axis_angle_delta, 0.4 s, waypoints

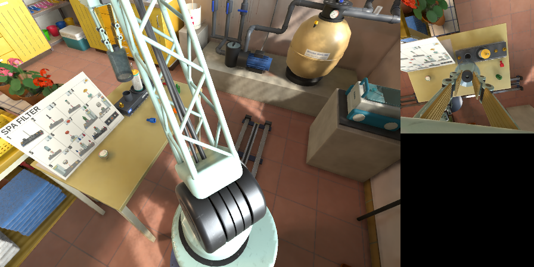R 724 -500 1194, -1 2 -100, -32 -95 -2, 33. Base. Camera 10 140 1623, 25 -57 -78, -92 -40 0

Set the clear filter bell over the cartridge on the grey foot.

position: 4.1 -10.6 2.5; rotation: -0.40 -0.13 -0.91 3.1; gripper: 2.3
base: 0.0 0.0 0.0
